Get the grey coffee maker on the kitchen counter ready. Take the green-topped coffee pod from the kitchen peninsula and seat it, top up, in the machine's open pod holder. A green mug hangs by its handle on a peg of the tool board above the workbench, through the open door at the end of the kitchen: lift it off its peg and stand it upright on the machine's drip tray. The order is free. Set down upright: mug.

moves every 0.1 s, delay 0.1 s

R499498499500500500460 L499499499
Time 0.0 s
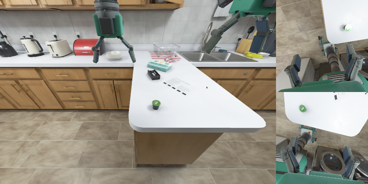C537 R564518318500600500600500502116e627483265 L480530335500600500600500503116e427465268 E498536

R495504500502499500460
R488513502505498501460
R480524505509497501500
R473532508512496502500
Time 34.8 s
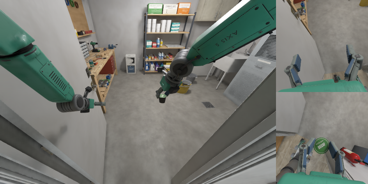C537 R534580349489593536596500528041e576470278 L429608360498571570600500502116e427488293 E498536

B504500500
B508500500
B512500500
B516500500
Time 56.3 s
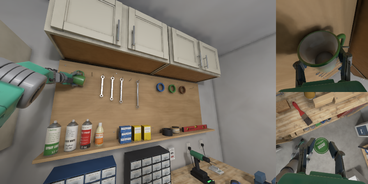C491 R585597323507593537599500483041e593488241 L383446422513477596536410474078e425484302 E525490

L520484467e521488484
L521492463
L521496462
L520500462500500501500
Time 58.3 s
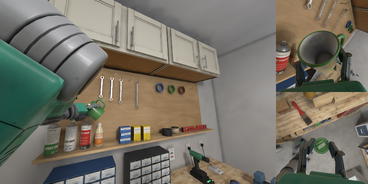C491 R584598324506593537599500483041e591488243 L436507392534499594574438472078e472483280 E525490

L531545493497504512500e501500499
L532545494497504512500e501500502
L532546495497503512500e495499503
L531545494498503511500e491497505
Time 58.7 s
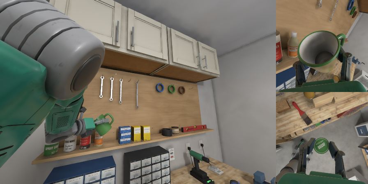C491 R584598324506593537599500483041e591488243 L449527390539509592582450470078e472482279 E525490

L530545493498504511500e490498508
L530545493497504511500e490499512
L530546494497504512500e491502515
L531545494498503512500e493504518
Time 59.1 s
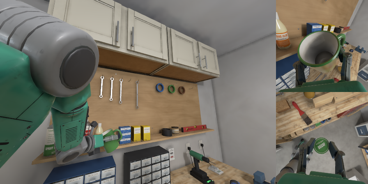C491 R584598324506593537599500483041e591488243 L462547389541518589587463468078e468481281 E525490

L531545494498503511500e495506521
L530545493497503511500e498509523
L530545493497504511500e506513524
L530545493497504511500e508516525
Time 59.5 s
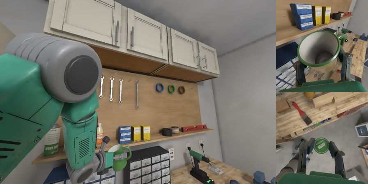C491 R584597324506593537599500483041e591488243 L474567387540528587591477465078e466483289 E525490

L531545494498504512500e506517526
L530545494498503512500e504519527
L528542494498503511500e507520525
L525538494498503509500e509520523
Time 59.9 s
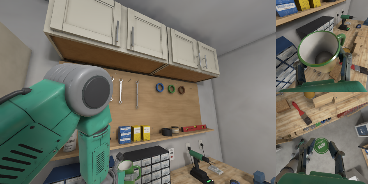C491 R584597324506593537599500483041e591488242 L487587385539538584592492461078e469490298 E525490

L520529494498503507500e509518517
L514520496499502505500e506513513
L507509496499501503500e502507508
L502502497e500503505
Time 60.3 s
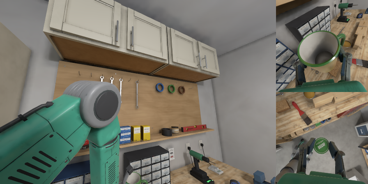C491 R584597324506593537599500483041e591488242 L495599384538544582591500458078e473497305 E525490

Le499502502
hold
hold
hold
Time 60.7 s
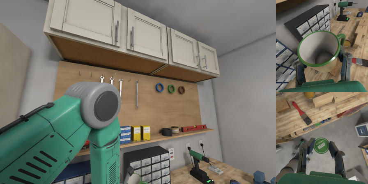C491 R584597324506593537599500483041e591488242 L495599384538544582591500458078e473497306 E525490

L499497499
L498497500
hold
hold
hold
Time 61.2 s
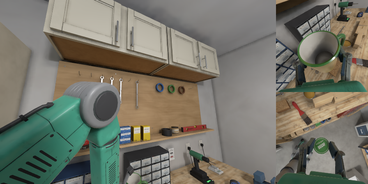C491 R584597324506593537599500483041e591488242 L495599384537544582591500458078e472497306 E525490

E497505
E484526
E464558
E444591
E429614
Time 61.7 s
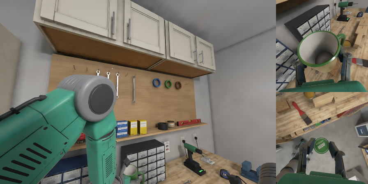C495 R579596327504593537599500488041e590486246 L487597383533544583593500463078e469495304 E522495

E426619
E435605
E454574
hold
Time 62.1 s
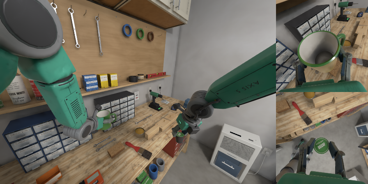C523 R548585344494593537599500517041e581476269 L443587371508544589600500491078e449485290 E505522

hold
hold
hold
hold
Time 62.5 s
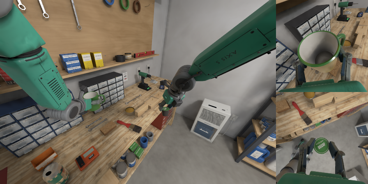C531 R537582348490593536597500526041e577473277 L431584366500544590600500500078e443482285 E500530

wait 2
B499499503
B497496510
B495490521
B492485532
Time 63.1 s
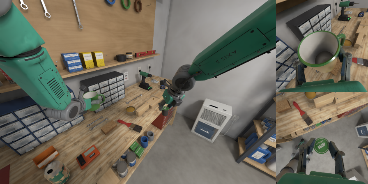C531 R537582348491593536597500526041e578473276 L431584366500544590600500500078e444482286 E500530

B490480542
B487475551
B486471560
B484468567
